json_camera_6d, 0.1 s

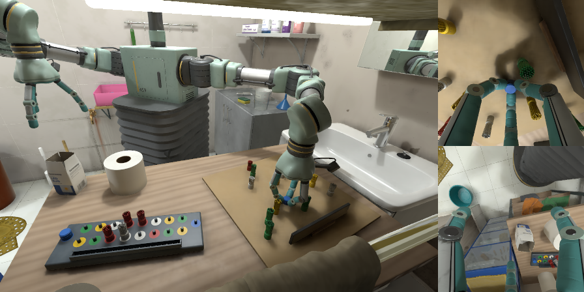R -496 -99 592, -3 88 48, 92 21 -32, 142, tips 0 -82 147, 71 41 147, -71 41 147. L 190 145 554, -3 88 48, 40 45 -80, 15, tips 0 15 146, 14 -8 146, -13 -7 146. Base. Camera 413, 3 -88 -48
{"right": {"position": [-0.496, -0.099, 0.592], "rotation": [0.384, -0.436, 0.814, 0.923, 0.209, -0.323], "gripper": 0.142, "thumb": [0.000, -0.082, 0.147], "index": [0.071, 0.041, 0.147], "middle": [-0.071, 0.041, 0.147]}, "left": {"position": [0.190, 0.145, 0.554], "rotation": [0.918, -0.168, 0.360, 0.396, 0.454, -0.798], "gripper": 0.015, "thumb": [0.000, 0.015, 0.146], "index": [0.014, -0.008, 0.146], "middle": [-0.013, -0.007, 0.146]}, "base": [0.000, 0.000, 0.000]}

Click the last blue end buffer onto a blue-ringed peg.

{"right": {"position": [-0.496, -0.100, 0.592], "rotation": [0.384, -0.436, 0.814, 0.923, 0.208, -0.324], "gripper": 0.142, "thumb": [0.000, -0.082, 0.147], "index": [0.071, 0.041, 0.147], "middle": [-0.071, 0.041, 0.147]}, "left": {"position": [0.188, 0.135, 0.548], "rotation": [0.918, -0.168, 0.360, 0.396, 0.453, -0.799], "gripper": 0.012, "thumb": [0.000, -0.007, 0.132], "index": [-0.015, 0.009, 0.124], "middle": [0.016, 0.009, 0.123]}, "base": [0.000, 0.000, 0.000]}
